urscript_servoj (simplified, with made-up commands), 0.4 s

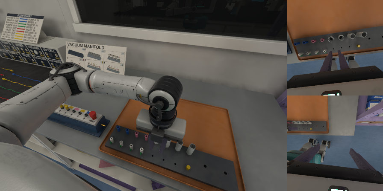R joints 4 133 27 109 -39 99 -148, 307 -316 405, 0 0 -100, 0 -100 0, 128. L joints 76 31 -80 121 -99 99 97, 343 87 102, 0 1 -100, 14 -99 -1, 24. Torso joints 358. Base. Head 27 42. Camera 145 38 534, 66 34 -67, 45 -89 0
right: servoj([0.0761, 2.3224, 0.4659, 1.8987, -0.6757, 1.7263, -2.5797])
right: rq_move(0)
left: servoj([1.3223, 0.5329, -1.3914, 2.1184, -1.7246, 1.7320, 1.6916])
left: rq_move(206)
set_torso([0.358])
set_base([0.000, 0.000, 0.0000])
set_head([0.4696, 0.7333])

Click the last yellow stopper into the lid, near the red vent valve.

right: servoj([0.0762, 2.3214, 0.4657, 1.8983, -0.6751, 1.7265, -2.5799])
left: servoj([1.3157, 0.2190, -1.4439, 1.8583, -1.7916, 1.7069, 1.7445])
set_base([0.000, 0.000, -0.0002])
set_head([0.4720, 0.7333])
